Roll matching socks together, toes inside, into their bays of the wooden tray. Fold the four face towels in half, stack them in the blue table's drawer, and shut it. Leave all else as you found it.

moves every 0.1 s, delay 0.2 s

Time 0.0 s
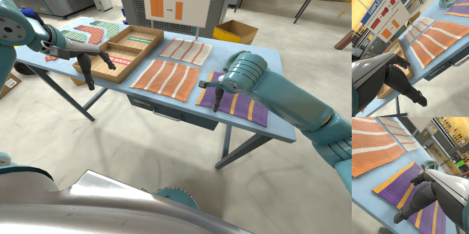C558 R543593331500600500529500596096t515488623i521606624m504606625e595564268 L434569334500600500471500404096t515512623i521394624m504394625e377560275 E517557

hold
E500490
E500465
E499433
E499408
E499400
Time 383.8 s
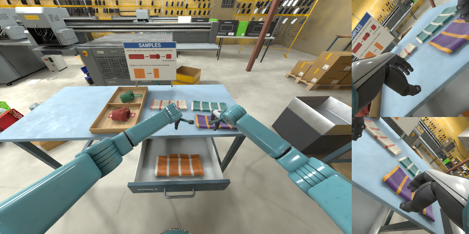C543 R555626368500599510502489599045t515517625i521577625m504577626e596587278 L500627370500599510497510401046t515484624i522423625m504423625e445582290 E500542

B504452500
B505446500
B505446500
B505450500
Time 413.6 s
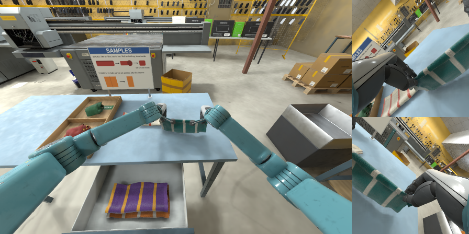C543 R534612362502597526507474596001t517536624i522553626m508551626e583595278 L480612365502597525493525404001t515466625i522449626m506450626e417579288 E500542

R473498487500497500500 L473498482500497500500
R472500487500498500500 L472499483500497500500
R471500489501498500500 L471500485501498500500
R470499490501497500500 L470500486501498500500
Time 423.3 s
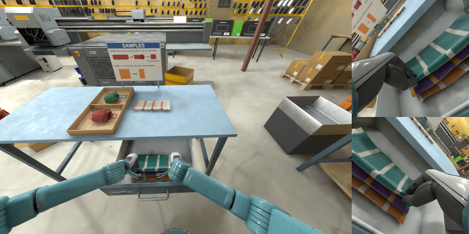C543 R499663322500600500496500600001t517535625i522552626m508550626e564611261 L445663320501600501505501400001t513467625i522451625m503451626e389592254 E500542

hold
R500499500
Rt502532485i498481490m497491494 L500499500t505466485i497520489m502510494
R500498499t500511495i499502499m496505499 L500498499t503487495i499499499m501494498
R500497498t498489500i501518500m497520500 L499497498t502510499i500479500m501482500
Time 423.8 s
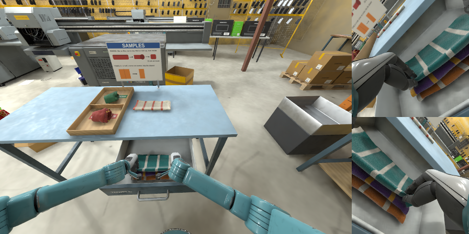C543 R499663322500600500496500600001t517535625i521552626m508550626e564611261 L445663320500600501504501400001t513467625i522450625m503451626e389592254 E500542

R500497498t499481500i500520500m498525500 L499497498t502518500i500475500m501479500e497496502
R500497499t498477501i500523499m498523500e503498503 L500497499t502521500i499477498m502477500
R500498499t499486500i500513499m499512499 L500497499t500513500i499487499m501486500
R500498499t500496500i500505500m500503500 L501498498t500504500i500496500m500493500
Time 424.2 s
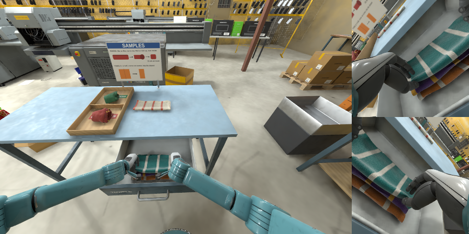C543 R499662321500600500496500600030t515524624i521569626m505571626e564611261 L445662319500600501504501400030t515477624i522430626m503433625e389591254 E500542

R500497498 L501498498i500501500
R500497498 L500497499t500499500
R500497499 L500497499t500499500i500501500
R500498499 L500497499
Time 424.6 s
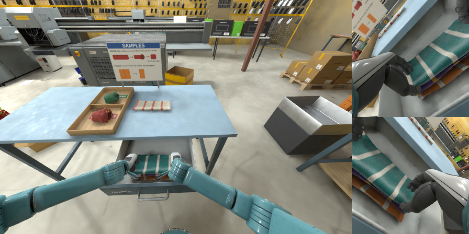C543 R499661321500600500496500600046t515516624i521577626m504577625e565611261 L445661319500600501504501400046t515484624i521423625m504423625e388591254 E500542

R500498499 L500498499
R500497498 L500498499
R500497498 L500497498
R500497499 L500497498
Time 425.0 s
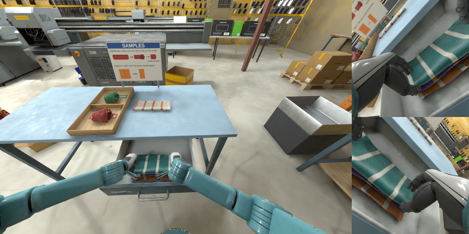C543 R499660320500600500496500600045t515517624i521577626m504577625e565611261 L445660318500600501504501400045t515484624i521423625m504423625e388590254 E500542

R500498499 L500498498
R500499499 L500499499
hold
hold
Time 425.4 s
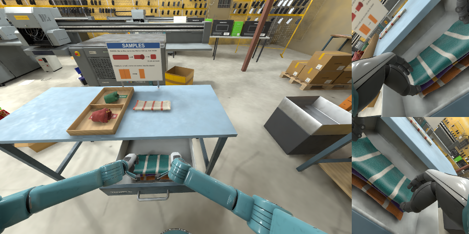C543 R499659320500600500496500600045t515517624i521577626m504577625e565611261 L445659317500600501505501400045t515484624i521423625m504423625e387590253 E500542

R500490501 L500490501500501500500
R501479502500501501500 L501479502499501500500
R502468506 L502468506499501500500
R504462510 L504462510500501500500
R506462517501501500500 L506462517501501501500
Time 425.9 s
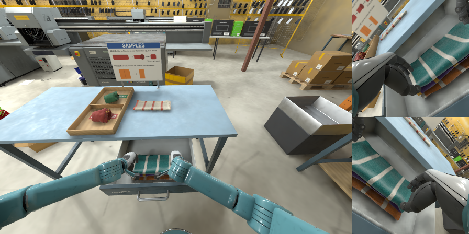C543 R499653320499600500497500600045t515517624i521577626m504577625e566610263 L445653318500600500503500400045t515484624i521423625m504423625e386587255 E500542

R510466522e503488520 L509466523502501500500
R512470527502501500500 L512470529503501500500e510493523
R515475531503501500500 L514475532503501500500
R516482534503501500500 L514481535502501500500
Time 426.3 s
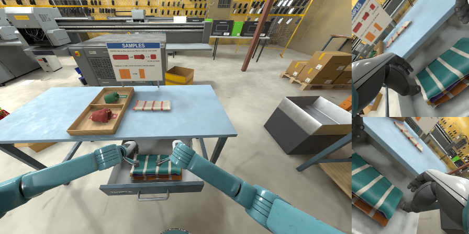C543 R502637328499600502498498600045t515517624i521577626m504577625e567605270 L448637326500600502502502400045t515484624i521423625m504423625e387583262 E500542

R516487536 L515487537502501500500
R516491538502501500500 L515490539503501500500
R517493539503501500500 L515493540
R517494538 L515495540502500500500
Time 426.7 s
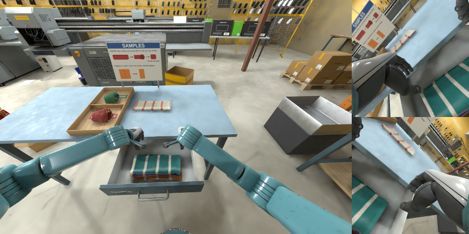C543 R508630341499600505499495600045t515517624i521577626m504577625e568602275 L454630340500600505501505400045t515484624i521423625m504423625e394583270 E500542

R516495538502500500500 L515495541503500500500e527495523
R515497539502500500500 L515496541e528493522
R515498538502501500500 L515497540502501500500e530493521
R515498536 L514498538e530493518
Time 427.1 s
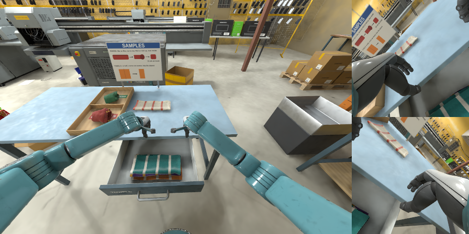C543 R515627358499600508500492600045t515517624i521577626m504577625e568596281 L460627358500600508500508400045t515484624i521423625m504423625e405582280 E500542

R513498533 L512499534e529492516
R509499525501500500500 L509499526
R506500516 L506500517501500500500
R504500507 L503500508
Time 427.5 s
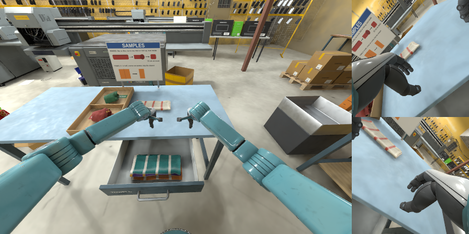C543 R522626375500600509501491600045t515517624i521577626m504577625e565587288 L466626375500600509499509400045t515484624i521423625m504423625e421578290 E500542

R501500502501500500500
hold
L500500500
B501500500
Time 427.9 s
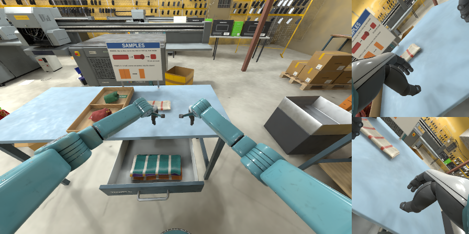C543 R523627378500600510501490599045t515517624i521577626m504577625e565586289 L468626379500600510499510400045t515484624i521423625m504423625e423577291 E500542

B506505500
B514514500
B523524500
B531532500
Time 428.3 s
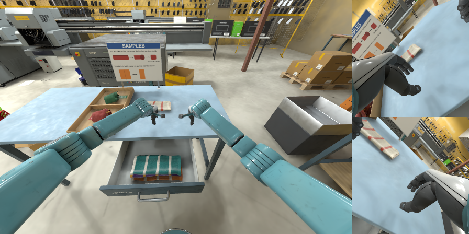C543 R523626379499599510501490599045t515517624i521577626m504577625e565587289 L467626379500599510499510401045t515484624i521423625m504423625e423577291 E500542

B537537500
B540541500
B541543500
B541542500
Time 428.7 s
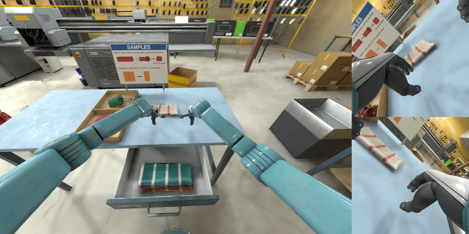C543 R523627378500599510501490599045t515517624i521577626m504577625e564587289 L467626379500600510499510400045t515484624i521423625m504423625e423577291 E500542

B537538500
B531532500
L501499499 B524525500
B516516500
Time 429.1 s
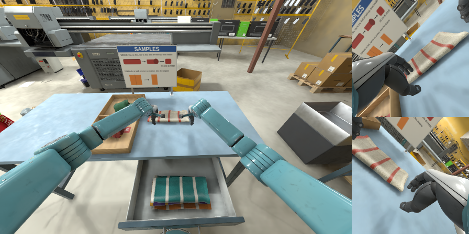C543 R523627378500600510501490600045t515517624i521577626m504577625e567586287 L468627378500600510499510400045t515484624i521423625m504423625e425577289 E500542

B507506500
hold
hold
hold
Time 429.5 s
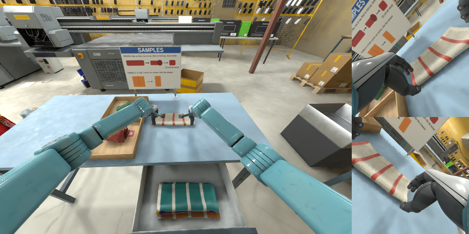C543 R523627378500600510501490600045t515517624i521577626m504577625e565586289 L468626378500600510499510400045t515484624i521423625m504423625e423577291 E500542

hold
hold
hold
R498503505 L499503504
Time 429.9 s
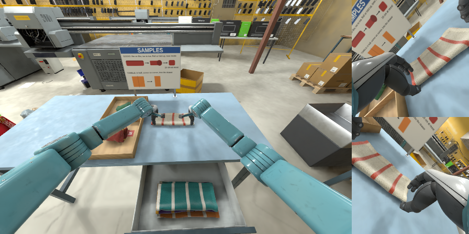C543 R523627378500599510501490599045t515517624i521577626m504577625e565587289 L468626379500600510499510400045t515484624i521423625m504423625e423577291 E500542

R495506510 L499507509500499500500
R494512512500499500500 L499512511
R496517511 L499517510501499500500
R498520507 L499521506
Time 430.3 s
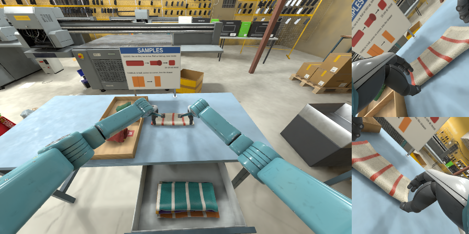C543 R521629382500600510500490600045t515517624i521577626m504577625e561584291 L467629382500600510500510400045t515484624i521423625m504423625e426577292 E500542

R498520502 L500521502
R500516500 L500516500
R500511500 L500511500
hold
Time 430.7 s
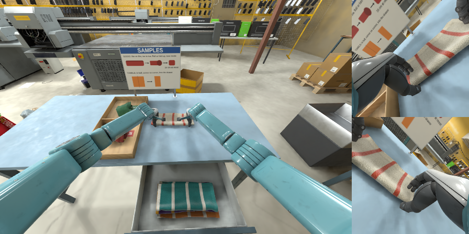C543 R520637383500600510500490600045t515517624i521577626m504577625e557584291 L467637383500599510501510401045t515484624i521423625m504423625e430579292 E500542

hold
L500500500
hold
Lm501501500
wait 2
R500501499
hold
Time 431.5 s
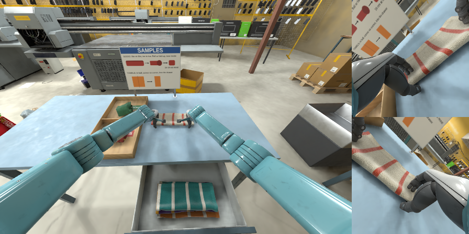C543 R520639384500599510500490599045t515517624i521577626m504577625e556584291 L467639383500599511501511401045t515484624i521423625m505423625e431580291 E500542

Rm499500500
Lm499500500
hold
L500501500
R500501500 L500502500
R500502500 L500503500
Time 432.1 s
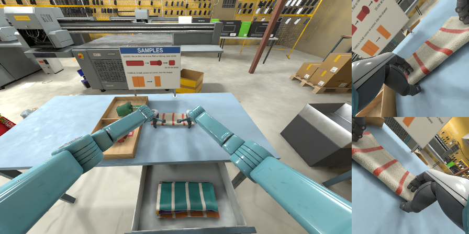C543 R520639383500599510500490599045t515517624i521577626m504577625e556584290 L467639383500599511501511401045t515484624i521423625m504423625e431580291 E500542

R500502501 L500504500
R500503501m501500500 L500505500
hold
hold
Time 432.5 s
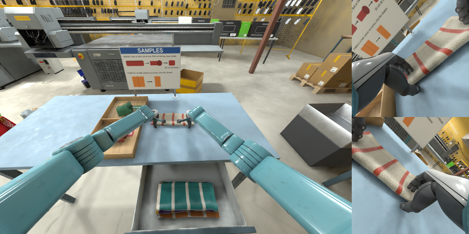C543 R520639384500599510500490599045t515516624i521577626m504577625e556584291 L467639384500599511501511401045t515484624i521423625m504423625e432580292 E500542

hold
L500504500m501499500
hold
Ri500499499m500500499
Rt500501500
Lt500499501
R500503501t500505500i500496501m500496501 L499504501t500495500i500505500m500505500
R500503502500500499500i500496501m500497501 L499504502
R500503503t500505500m500496501 L499504503i500505500
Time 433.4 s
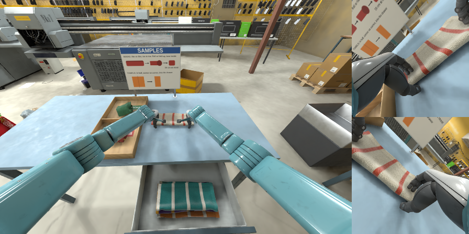C543 R520639384500599510500490599045t515516624i521576625m504577624e555584291 L467639384500599511501511401045t515483624i521423625m505423625e432580292 E500542

R500502504t500505500i500494500m500495500 L500504504t500495500i500505500m500505500
R500502504501500500500i500494500m500495500 L500503504i500505500
R500502504502500500500t500504500i500494500m500495500 L500503503501500500500t500496500i500505500m500504500
R500503503502500500500t500505500i500494500m500495500 L500503503t500496500i500505500m500504500
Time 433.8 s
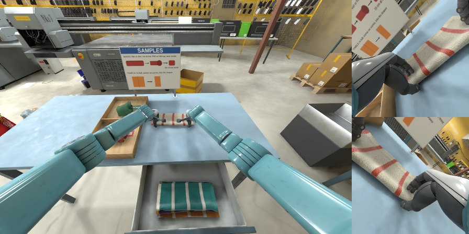C543 R521639385500599510500490599034t515522625i521571626m504571625e554583292 L467639385500599510501510401035t515479624i521430625m505429625e433579292 E500542

R500503503502500500500t500505500i500494500m500496501 L499504503502500500500t500495500i500505500m500504501
R500503503502500500500t500505500i500493500m500496501 L500504503502500500500i500505500m500504501
R500503503503500500500t500505500i500493500m500495500 L500504503502500500500t500495500i500505500m500504501
R500503503504500500500t500505500i500493500m500494500 L500504503503500500500t500495500i500505500m500505500
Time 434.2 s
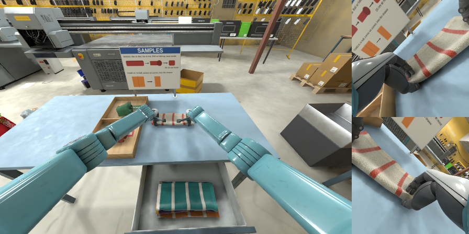C543 R520639387500599514500486599022t515526625i521563626m504564626e553582292 L467639386500599513501513401024t515475624i521436625m505435625e434579293 E500542

R501504503504500500500t500505500i500492500m500494500 L500505502504500500500t500495500i500505500m500505500
R501504502505500500500t500506500i500492499m500495500 L499505502505500500500t500495500i500505500m500505500
R501504502506500499500t500506500i500492499m500494500 L499505503506500500500t500495500i500506500m500505500
R500504502505500499500t500506499i500492498m500494499 L499504502505500501500t500494500i500506500m500505500
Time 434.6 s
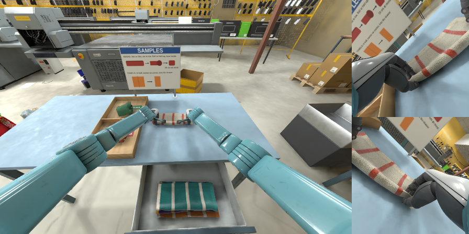C543 R520639388500598521500479598010t516532625i521556626m504558626e554584291 L467639388500598519500519402014t515471625i521441626m505441625e434580292 E500542

R500504501503500500500t499507499i500492498m500494499 L499505501504500501500t500494500i500506500m500505500
Rt500503499i500496499m500494499 L499505501t500493500i500507499m500506500
Rm500494499 Lt500497499i500508498m500506499
R501504501m500493499 Li500504499m500507499
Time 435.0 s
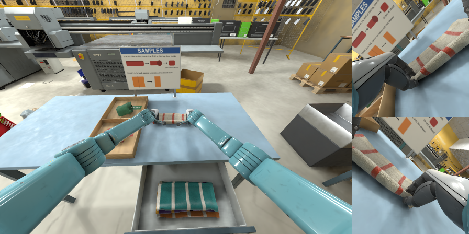C543 R520639388500597526499474597006t515533625i522553626m504554626e555586290 L467638389500597525500525403007t515468626i521446627m505445626e432582291 E500542

Rt500511497i499492497m500497498 Lt500495499i500504499m500505499
Rt502525492i498483493m500493496 L499505500t501480495i498512496m500506497
Rt504537484i497476488m501489493 Lt503467488i497520491m500509494
Rt505539481i498473486m501487492 Lt504458480i497526486m501513492
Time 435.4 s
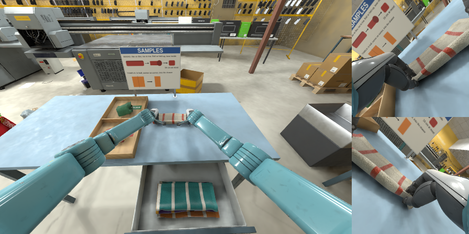C543 R520639389500597526499474597005t515532625i522551626m504552626e555586290 L467638389500597525500525403006t516469625i522448626m504448627e432582291 E500542

Rt506539481 Li497527486m501514492
hold
hold
R500496498i497473486m499487493 L499497497
